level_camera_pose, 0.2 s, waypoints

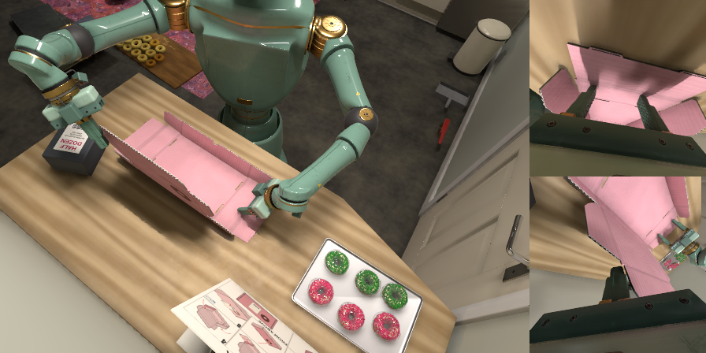R -335 639 467, 42 85 -33, 89 -30 35, 0. L 28 855 437, -49 81 32, -55 0 -83, 73. Base. Camera 873, 7 85 52, 100 -8 0
R416660367542585467589470535000 L507714359451581532445500417073 B500500500

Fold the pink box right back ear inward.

R405663357533583456592483536000 L507716359451582532445500416072
